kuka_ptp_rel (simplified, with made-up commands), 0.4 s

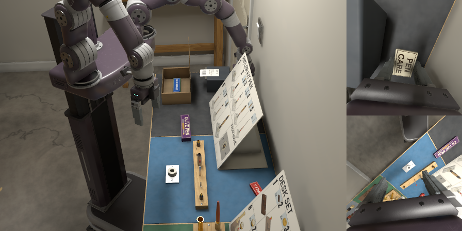R joints 6 6 19 120 0 34 -6, 358 -219 299, 0 0 -100, 0 100 0, 94. L joints 32 62 35 55 0 27 -89, 443 433 15, 1 1 -100, 84 54 1, 52. Torso joints 900. Base. Camera 1013 -1063 1153, -42 65 -63, 86 51 -6

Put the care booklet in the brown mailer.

R: PTP_REL {A1 0.01, A2 -0.15, A3 0.03, A4 0.16, A5 0.00, A6 -0.07, A7 -0.01}
L: PTP_REL {A1 0.43, A2 -12.31, A3 1.82, A4 8.39, A5 0.06, A6 2.07, A7 -0.48}
L: GRIP(46.6)
